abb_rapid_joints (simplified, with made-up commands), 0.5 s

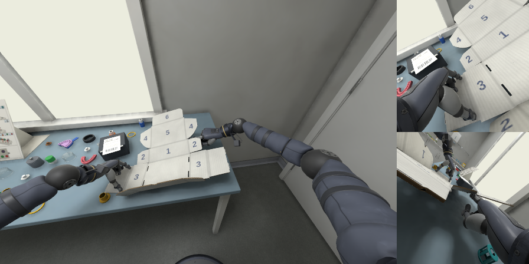R joints 66 34 -76 67 131 -52 -77, 609 -79 36, 6 40 -91, 12 91 41, 0, tips 30 83 87, 25 143 97, 5 41 64, -10 37 59, -21 38 55. L joints 28 74 -46 116 59 -43 46, 484 285 15, -2 -31 -95, -100 5 0, 63, tips 15 7 124, 16 -99 126, 6 -43 74, -10 -41 66, -22 -40 59. Torso joints 629. Base. Camera 130 -12 550, 76 -8 -65, -10 -99 0
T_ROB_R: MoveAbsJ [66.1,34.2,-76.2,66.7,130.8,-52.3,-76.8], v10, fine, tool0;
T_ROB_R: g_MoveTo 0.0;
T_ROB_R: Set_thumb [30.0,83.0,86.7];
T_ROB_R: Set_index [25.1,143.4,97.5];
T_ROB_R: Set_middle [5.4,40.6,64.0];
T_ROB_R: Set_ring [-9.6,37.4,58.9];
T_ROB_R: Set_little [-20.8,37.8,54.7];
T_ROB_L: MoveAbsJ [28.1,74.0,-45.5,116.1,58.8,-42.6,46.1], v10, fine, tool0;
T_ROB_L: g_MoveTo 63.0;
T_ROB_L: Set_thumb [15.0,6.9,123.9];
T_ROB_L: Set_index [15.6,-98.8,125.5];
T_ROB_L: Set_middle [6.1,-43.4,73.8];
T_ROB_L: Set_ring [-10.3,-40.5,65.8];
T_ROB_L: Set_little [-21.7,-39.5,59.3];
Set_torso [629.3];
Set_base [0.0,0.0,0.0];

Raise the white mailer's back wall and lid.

T_ROB_R: MoveAbsJ [73.7,30.0,-80.9,63.8,129.5,-64.9,-77.6], v80, fine, tool0;
T_ROB_R: Set_thumb [29.9,83.3,86.8];
T_ROB_R: Set_index [32.6,144.3,94.5];
T_ROB_R: Set_middle [5.5,40.6,64.0];
T_ROB_R: Set_ring [-9.8,37.7,59.4];
T_ROB_R: Set_little [-20.6,38.0,55.7];
T_ROB_L: MoveAbsJ [25.7,72.9,-46.9,114.6,55.5,-39.4,46.4], v40, fine, tool0;
T_ROB_L: g_MoveTo 48.0;
T_ROB_L: Set_thumb [4.3,-12.4,125.0];
T_ROB_L: Set_index [16.7,-87.9,126.7];
T_ROB_L: Set_middle [6.1,-43.5,73.9];
T_ROB_L: Set_ring [-10.4,-40.6,65.6];
T_ROB_L: Set_little [-21.0,-39.6,58.7];
Set_torso [628.1];
